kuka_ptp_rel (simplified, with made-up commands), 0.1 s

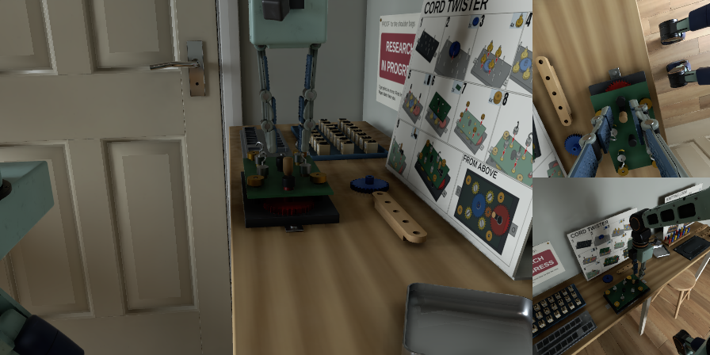R joints -4 16 0 105 1 60 93, 478 28 118, 0 1 -100, -100 1 0, 30. Torso joints 283. Base. Camera 401 -610 261, 7 95 -30, 100 -8 -2

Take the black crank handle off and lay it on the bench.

PTP_REL {A1 -0.30, A2 0.66, A3 -0.35, A4 0.72, A5 0.14, A6 -1.38, A7 1.94}
